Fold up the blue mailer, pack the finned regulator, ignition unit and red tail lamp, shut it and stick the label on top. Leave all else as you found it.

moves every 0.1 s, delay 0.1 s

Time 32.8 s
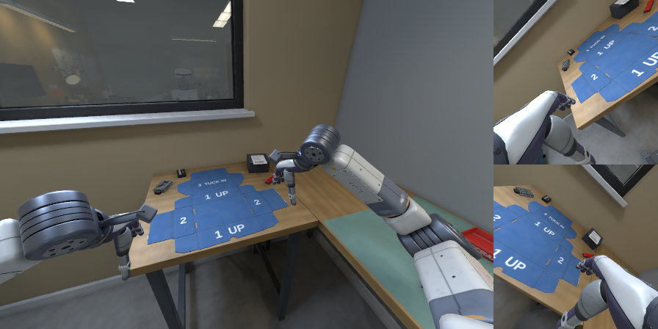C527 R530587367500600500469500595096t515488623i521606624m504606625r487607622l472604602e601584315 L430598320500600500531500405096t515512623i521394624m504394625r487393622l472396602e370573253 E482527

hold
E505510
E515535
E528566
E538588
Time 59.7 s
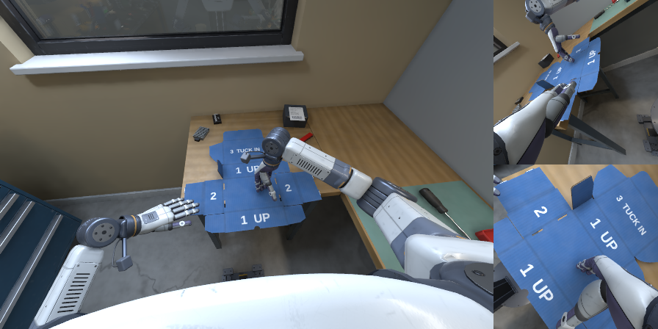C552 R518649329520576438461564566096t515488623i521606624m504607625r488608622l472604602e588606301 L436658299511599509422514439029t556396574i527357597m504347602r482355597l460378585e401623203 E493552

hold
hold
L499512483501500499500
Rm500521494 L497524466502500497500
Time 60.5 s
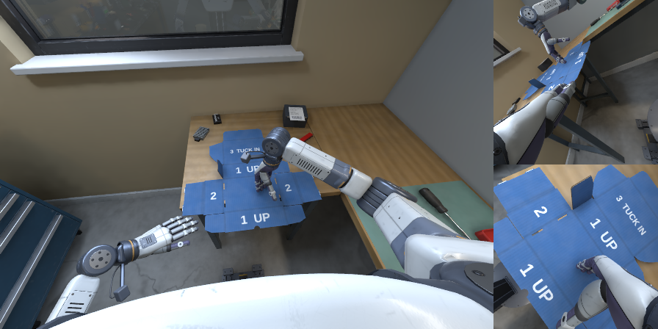C551 R518650329520576439461564566096t515488623i521606624m504607625r488609620l472604602e588606301 L436671286519597515423524442029t556396574i527357597m504347602r482355597l460378585e405619189 E493552

L520522507
Rr499511496 L529508508500500499500
L528493508
Rr499510497 L522483506
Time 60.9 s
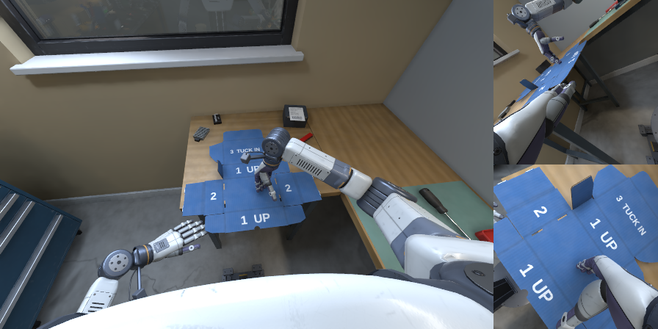C552 R518650329520576439461564566096t515488623i521606624m504606625r488609620l472604602e588606301 L445679287522596517423528442029t556396574i527357597m504347602r482355597l460378585e412623189 E493552

L514474504
Rm499521494 L511469503499500501500e500500498
Rr499510497 L513468504498500502500e502503502
Rr499510497 L520471505497500503500e506506506
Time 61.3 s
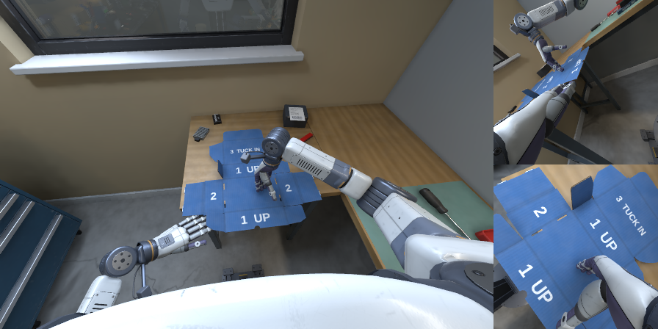C552 R518650329520576439461563566096t515488623i521606624m504606625r488608621l472604602e589606301 L451668288521596516423526442029t556396574i526358598m504347602r482355597l460378585e413623189 E493552

L528477506497500504500e511510510
L533485506496500504500e517513513
Rr499510497 L534495506496500505500e521515515
Rr499509497 L533504506495500505500e523514515
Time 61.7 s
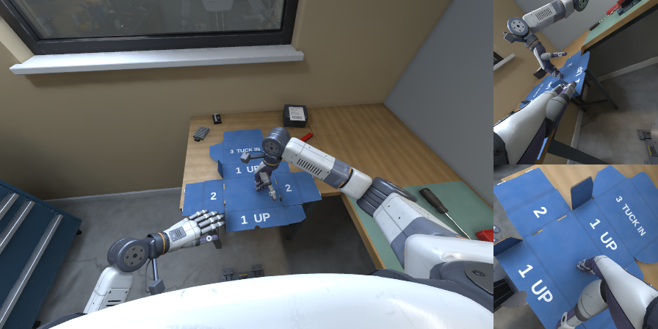C552 R518650329520577439461563567096t515488623i521606624m504607625r488608622l472604602e588606301 L462659289515598512422520441029t556396574i526358598m504347602r482355597l460378585e418626192 E493552

L529513505496500505500i501498499e523512512
L523516505496500504500e520508509
L514513504498501503500
hold
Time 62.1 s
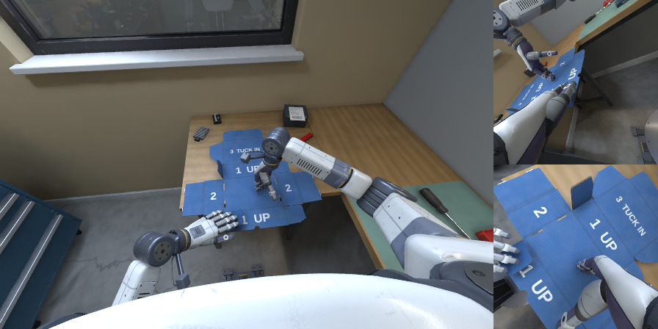C552 R518650329520577439460563566096t515488623i521606624m504607625r488608622l472604602e588606301 L472664290509599507421511440030t556396574i527356596m504347602r482355597l460378585e426631197 E493552

hold
L500501502
Rr499508497 L500501502499500500500m501500500
Rm500521494
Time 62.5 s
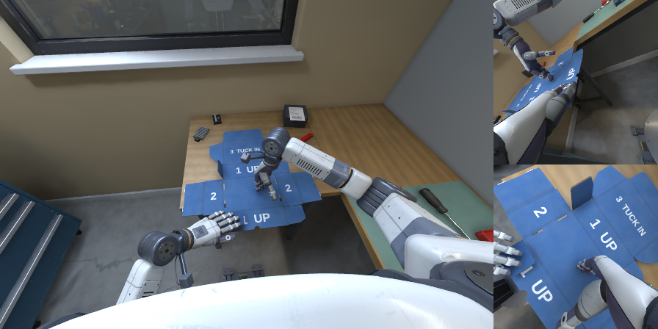C552 R518650329520577439461563567096t515488623i521606624m504606625r488608622l472604602e588606300 L472664290508599507420511441030t556396574i527356596m504346602r482355597l460378585e427632198 E493552

hold
L493500495502500497500
L481497480505500492500
L482499470507500490500
L499507470507500491500e491472457
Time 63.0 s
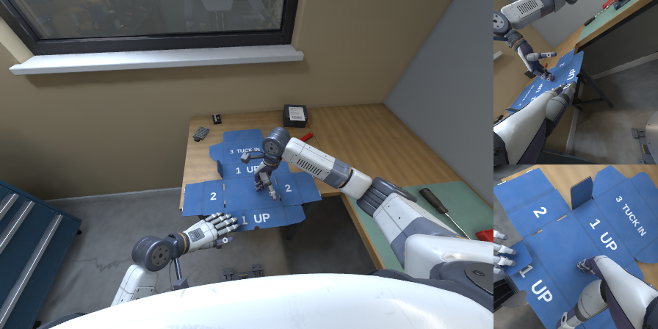C552 R517650329520576439460563566096t515488623i521606624m504606625r488607621l472604602e588606300 L469664286513599510421516441030t556396574i527356596m505346601r482355597l460378585e423628191 E493552

L516515474506500492500e505479466
L523519475505500493500
Rm501522495r499507498 L523521480503500495500
L521524490502500497500
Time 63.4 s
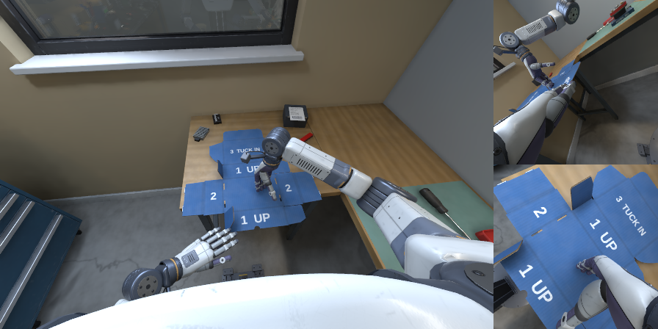C552 R517650329520577439460563566096t515488623i521606624m504606625r488607621l472604602e588606300 L473668275525595519424531443030t556396574i527356596m505346602r482355597l460378585e422618177 E493552

L521526501
L520526507
Rm501522494 L519521514e519515513
L516511523e520518518
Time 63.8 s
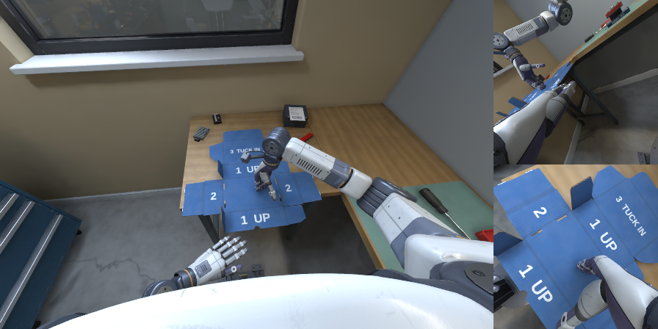C552 R518650329520576439460563566096t515488623i521606624m504606625r488607622l472604602e589606300 L482677272527594521425534444030t556396574i527356596m505346602r482355597l460378585e426619177 E493552

L515502531
L513498532e507518527
L510490527e499513522
L506477517l498499499
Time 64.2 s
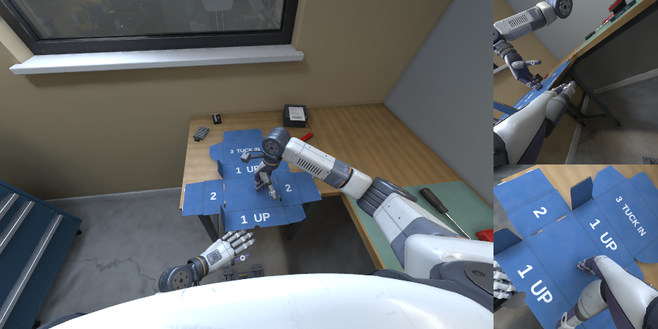C552 R518650329519577439460563566096t515488623i521606624m504606625r488607621l472604602e588606300 L488680282527594521425534444030t556396574i527356596m505346602r482355597l462378586e432626185 E493552

L502467512e497502506
Rm501523494 L500463514l499499499e491504511
L498469520l499498498e491508518
L497477525e498510522
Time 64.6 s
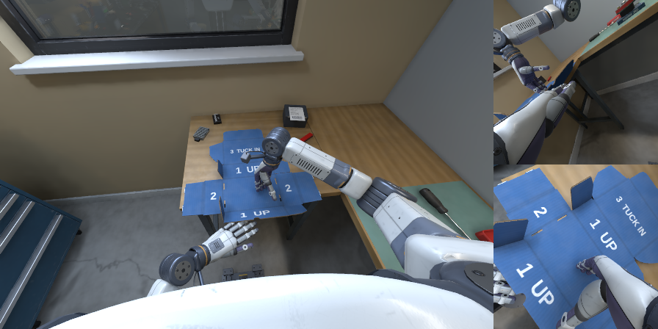C552 R518650329519577439460563566096t515488623i521606624m504606625r488607621l472604602e588606300 L489670287527594520425534443030t556396574i527356596m505346602r482355597l461380588e430629190 E493552

Rr498506498 L498485523l498496496
R503514496496500500500 L499492514l497496495
R503514494499500502500m501522494 Ll496496495
R504514492503500505500 Ll496496494
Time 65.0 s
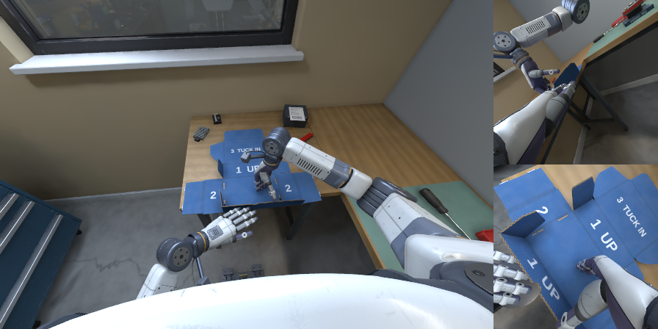C552 R518650329519577439460563567096t515488623i521606624m504606625r488608621l472604602e589606300 L489663293527594520425534444030t556396574i527356596m505346602r482355597l462380589e430632196 E493552

R504514492505499506500 L499501504
R503514492507499506500 Ll496495494
R501513494505499505500r500503499 L491495501499501500500l495494492
R501512495r501498501 L477483494498502502500
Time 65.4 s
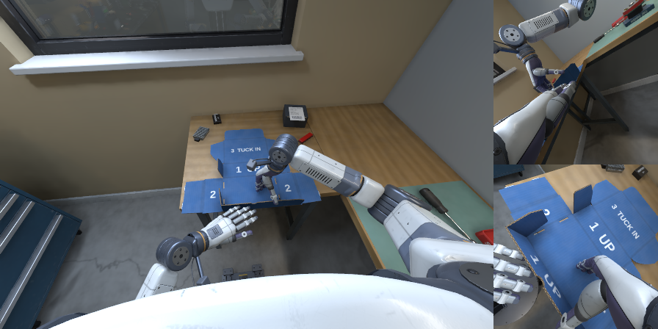C552 R518651327513585450455550574096t516486623i521606624m503609625r486612620l472604602e595607294 L489662294527594521425534444030t556396574i527356596m505346602r482355597l461378586e430632196 E493552

Rt499503501m502518495r501495502 L464472489497504504500l497499497
Rm502516496r501495502 L458468486497505504500l499499499e463488498
Rt497505501m503515496 L466474490497504503500l502501501
R500510499m503514497 L482487495498502502500l503501502
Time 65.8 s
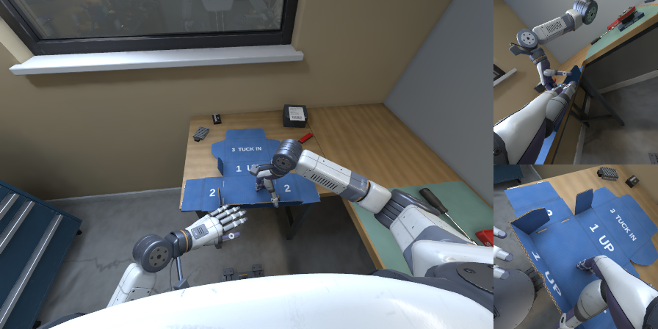C552 R518652327510588454454545576096t517485622i521606624m503611624r487608621l472604602e598608292 L477653290524595517421530447030t556396574i527356596m505346602r482355597l457376583e419629196 E493552

Rt496506502m503513497r500499500
Rm503512498
Rm503511498
Rt496507502m503510498
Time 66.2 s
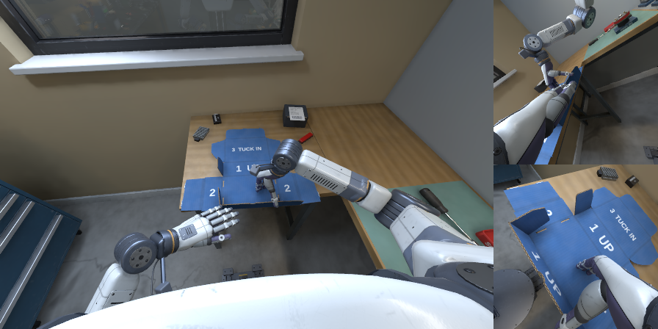C552 R518651327510588454454545576096t517485622i521606624m503611624r487607622l472604602e598608292 L472649287523596516419528448030t556396574i527356596m505346602r482355597l460377585e414627195 E493552

Rt495507502m504510499
Rt495508502m504509499
Rm504508499
Rt495509502m504507499 L499501502
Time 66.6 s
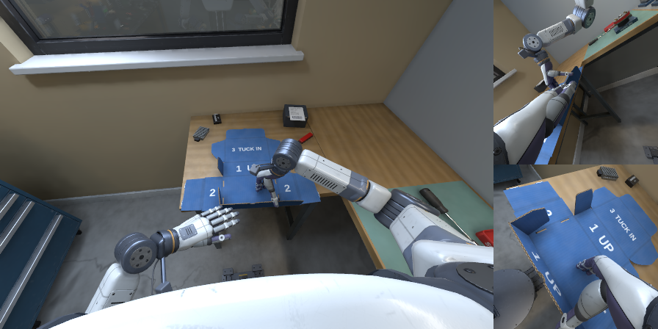C552 R518651327510588454454546576096t516485622i521606624m503611625r487607622l472604602e598608292 L472649287523596516419528448030t556396574i527356596m505346602r482355597l460377585e414627195 E493552

hold
Rt496508502m504506499
Rm504505500
L499499505498500499500
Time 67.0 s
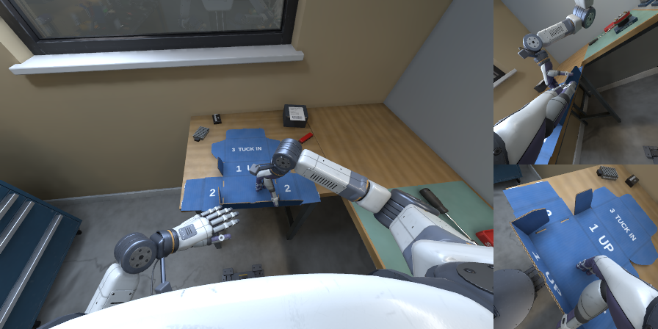C552 R518651327510588453455546576096t515487623i521606624m504610625r487607622l472604602e598608292 L472649287523596516419528448030t556396574i527356596m505346602r482355597l460377585e414627195 E493552

R501510496t497509502m504504500 L496492521492500497500
R502510495496497500500 L492484540486500495500
R502510494496496500500t497509502m504502501 L489479553483500494500e495517581
R502510494495496500500m503500501 L489479555482499494500e498510581
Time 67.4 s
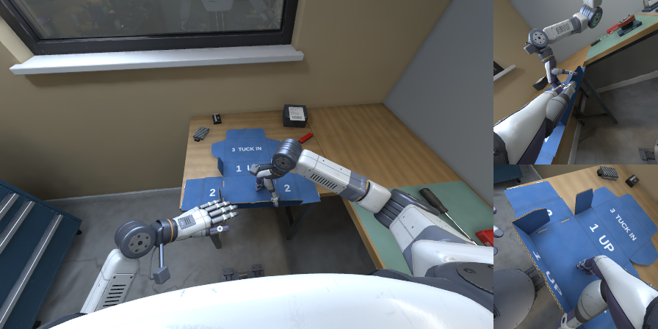C552 R518651327510588454454546576096t515488623i521606624m505611624r487607622l472604602e598608292 L471646294526596507420526445030t556396574i527356596m505346602r482355597l460377585e413630207 E493552

R503510493495496499500m502500501 L490479553481499494500e500502578
R503510493t497508502m501499501 L490478552482499494500e500495574
R503510494496497499500t497508502m500498502 L490478551482499494500e501489570
Rm500496502 L490480549484499494500e503486562
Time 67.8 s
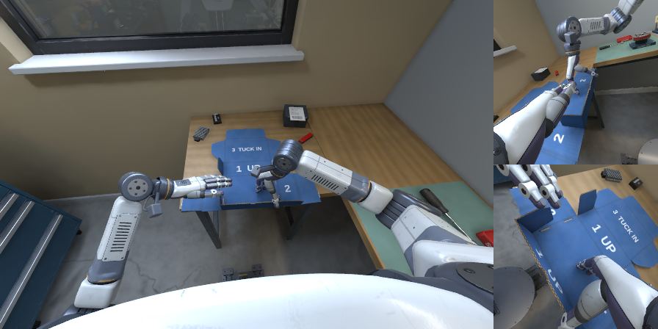C552 R519652325512588454451546575096t515490624i521606624m506612624r487607622l472604602e599607291 L467637314535592483423518439030t556396574i527356596m505346602r482355597l460377585e412632238 E493552

Rm500494503 L494487532489500496500
Rt496507501m500493503 L498495514
Rm500493503
Rm499492503 L500501500
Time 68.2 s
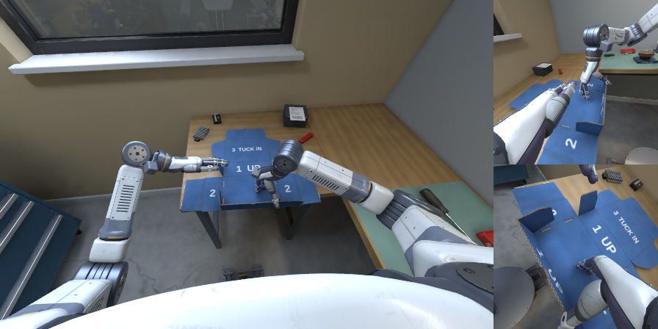C552 R519652325512588454450545574096t516490624i521606624m505611624r487607622l472604602e599607291 L464631326540586468424512437030t556396574i527356596m505346602r482355597l460377585e413628255 E493552

Rm499491503
Rm499492503
Rt497504500m499493502
Rt497504500 L501501501
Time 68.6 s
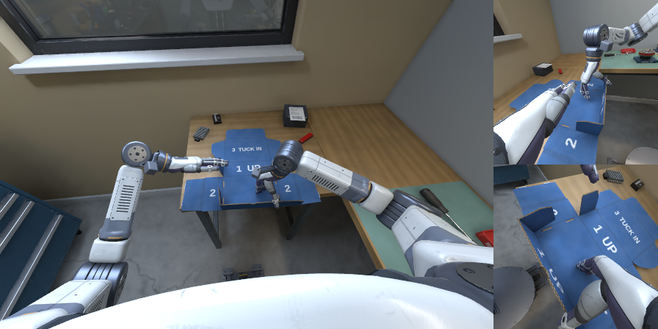C552 R519652325512588454450545574096t515491623i521606624m505606626r487607622l472604602e599607291 L464631326540586469424512436030t556396574i527356596m505346602r482355597l460377585e413628255 E493552

Rt497503500
Rt496502500
Rm498499501
Rt497501500
Rm498500500
Rm498501500
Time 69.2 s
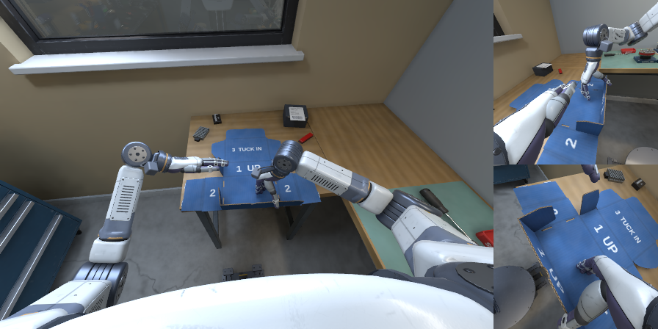C552 R519652325512588454450546573096t515491623i521606624m505603626r487607622l472604602e599608291 L464631326540586469424512436030t556396574i527356596m505346602r482355597l460377585e413628255 E493552

Rm498502500
Rr501499500
Rm498503500
hold
Rt497502500m498504500
hold
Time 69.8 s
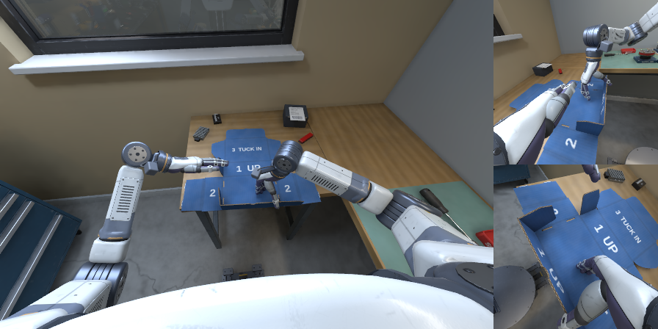C552 R519652324512588453450546573096t515491623i521606624m504604626r488607621l472604602e599608291 L464631326540586469424512436030t556396574i527356596m505346602r482355597l460377585e413628255 E493552

Rm498505500r500499501
hold
Rm498506499
hold
Rt497501500m498507499 L501501502
hold
Rm498507499r500498501
Rm498508499
hold
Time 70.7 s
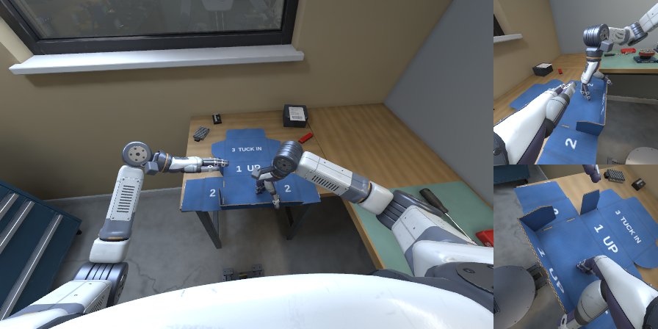C552 R519652324512588454450546573096t515491623i521606624m504604625r488607622l472604602e599608291 L464631326540586469424512436030t556396574i527356596m505346602r482355597l460377585e413628256 E493552

Rt498502500
Rm498509499
hold
Rt497502500m497510498
Rr500497501
hold
Rm498510498
hold
Rm498510499
Rt498502501
Rm499510499
hold
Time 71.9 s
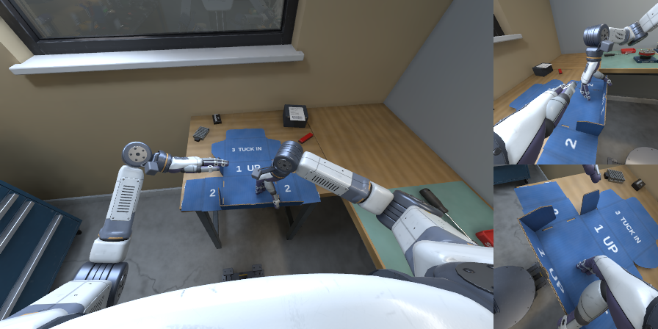C552 R519652324512588454449545573096t515491623i521606624m503606625r488606622l472604602e599608291 L464631326540586469424512436030t556396574i527356596m505346602r482355597l460377585e413628256 E493552

Rt498503500r500501499
Rt498502500r500502499
Rm499510500 L501502503
Rt498503500 L506509518494500499500
L512519538487500496500
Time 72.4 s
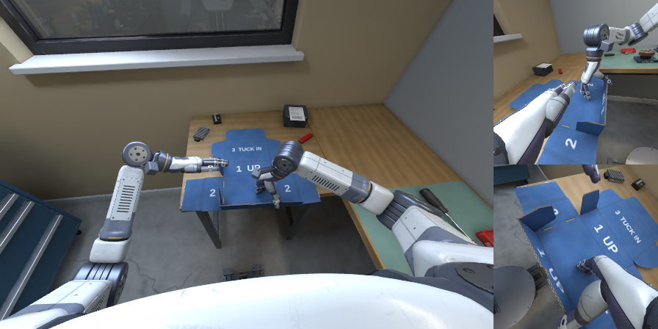C552 R519652324512588454450545573096t516490623i521606624m504606625r488606622l472604602e599608291 L465632326540586469424512436030t556396574i527356596m505346602r482355597l460377585e413628256 E493552

L517525552482501495500
Rm500509499 L518527553482501495500e519475554
L516524546484501495500e511469551
L512521540486500496500e510467546
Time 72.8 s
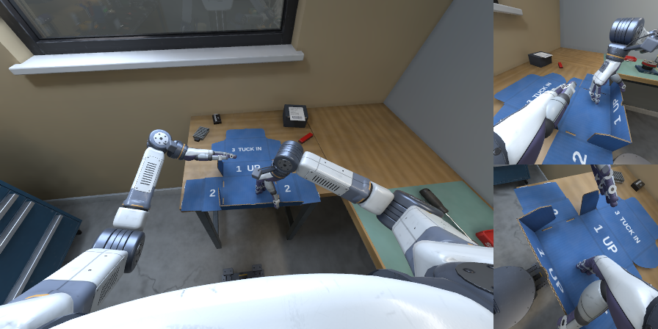C552 R519652324512588454449545574096t516491622i521606624m504606626r488607622l472604602e599608291 L471640344545573449423502436030t556396574i527356596m505346602r482355597l460377585e420622273 E493552

L510518535487500497500e518466544
L508515524486499498500e521470536
L505512511483499499500
Rm499511498 L502509499483499500500
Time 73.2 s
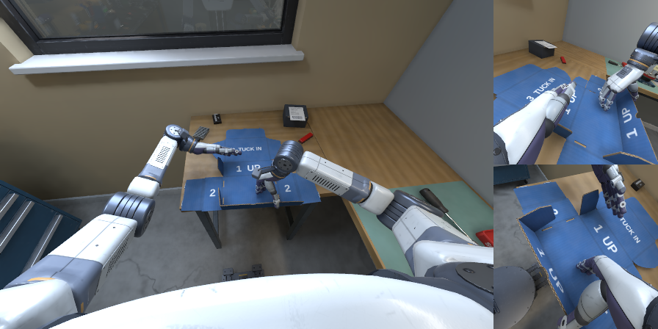C552 R519652324512588454450545574096t516491622i521606624m504606626r488607622l472604602e599608291 L475646355548560436423493436030t556396574i527356596m505346602r482355597l460377585e426608291 E493552

L501506492485500500500
L500505488495500500500
L500503486508501500500
L499504483516501499500l500503503
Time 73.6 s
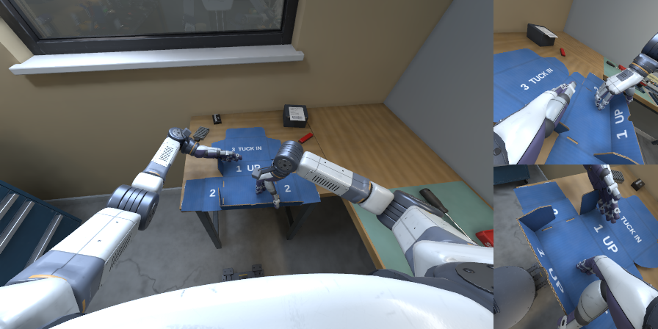C552 R519652324512588454450545573096t516491622i521606624m504606625r488607622l472604602e599608291 L475647351548551428423485438030t556396574i527356596m505346602r482355597l460376584e429605294 E493552

L500504482518502498500l500503503
L499506483518502497500l500502501
Rm498512498 L499507487519503497500l500499499
L498508489518503497500
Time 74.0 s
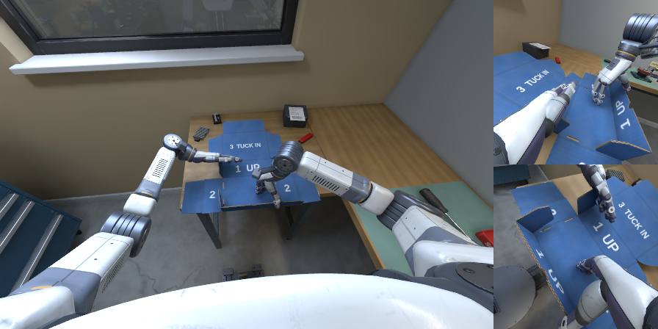C552 R519652324512588454449545573096t515491622i521606624m505605625r488607622l472604602e599608291 L475649345548566442422503438030t556396574i527356596m505346602r482355597l460378585e423617281 E493552

L499508489518504497500
L498509489518504497500l501501501
Rt500502501m497513498 L499510490519505497500
Rm497514498 L499510492519505498500
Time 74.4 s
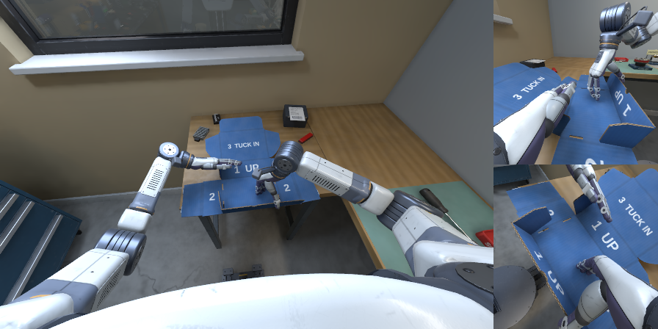C552 R519652324512588453449546573096t514491622i521606624m505605625r488607622l472604602e599608291 L474652342548577458419521445030t556396574i527356596m505346602r482355597l459377584e421623273 E493552

Rt501503501m496514498 L498511492519505499500l502501501
Rr499501500 L498512491518505499500
Rm496515498 L498513489518507498500l502501502
L498514488518508498500l501501502
